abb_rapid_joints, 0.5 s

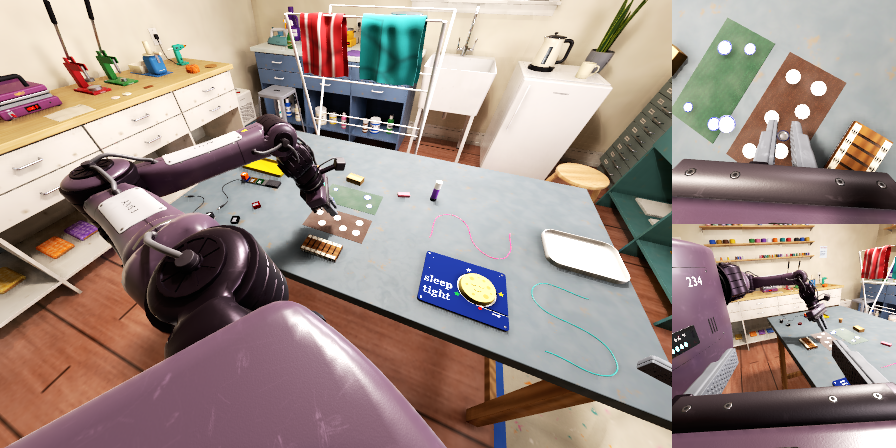R joints 27 67 -21 126 -43 55 -117, 339 -71 282, -28 96 -7, 96 28 1, 110. L joints 102 114 -100 112 -66 1 -123, 379 517 70, 44 -7 -89, -47 -86 -17, 15. Torso joints 680. Camera 97 69 552, 38 58 -72, 84 -55 0
T_ROB_R: MoveAbsJ [27.4,67.4,-20.5,126.4,-42.8,55.3,-116.7], vmax, fine, tool0;
T_ROB_R: g_MoveTo 110.0;
T_ROB_L: MoveAbsJ [101.9,114.4,-100.4,112.3,-65.9,0.8,-123.3], vmax, fine, tool0;
T_ROB_L: g_MoveTo 14.6;
Set_torso [679.6];

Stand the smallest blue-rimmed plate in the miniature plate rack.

T_ROB_R: MoveAbsJ [27.5,67.5,-20.7,126.4,-42.6,55.3,-116.7], vmax, fine, tool0;
T_ROB_L: MoveAbsJ [88.0,110.9,-87.7,119.4,-79.4,0.2,-125.2], vmax, fine, tool0;
T_ROB_L: g_MoveTo 13.3;
